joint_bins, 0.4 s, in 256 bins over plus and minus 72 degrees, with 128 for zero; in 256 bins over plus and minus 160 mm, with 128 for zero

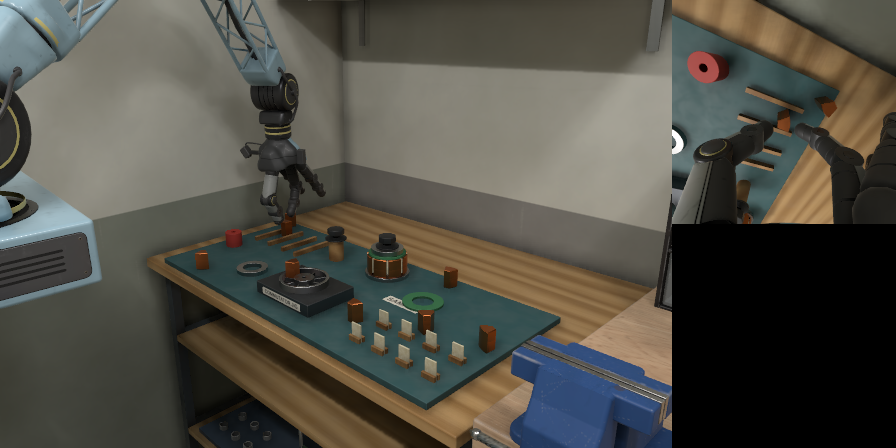R joints -25 49 1 92 -1 36 3, 728 319 73, 4 1 -100, 92 39 4, 28, tips 0 -27 176, 30 125 157, 0 25 178, -30 125 157. Torso joints 588. Camera -25 -826 497, 59 74 -32, 78 -63 -3

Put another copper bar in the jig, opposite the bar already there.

128 130 128 127 128 126 129 48 128 128 128 128 128 128 128 128 128 128 128 128 128
